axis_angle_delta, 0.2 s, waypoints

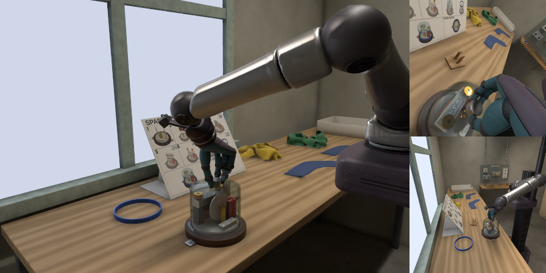R 408 277 147, -2 -2 -100, 14 -99 1, 26, tips 12 26 124, 25 67 125, 6 67 126, -10 43 56, -22 41 51. Base. Camera -126 844 439, 69 -69 -21, -71 -71 -2

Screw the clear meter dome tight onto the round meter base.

position: 0.1 0.0 -0.1; rotation: -0.16 -0.16 -0.97 0.4; gripper: 3.7; thumb: 0.1 -0.7 0.0; index: -0.1 0.7 0.0; middle: 0.0 0.8 0.0; ring: 0.0 -0.1 0.0; little: 0.1 0.0 0.1
base: 0.0 0.0 0.0
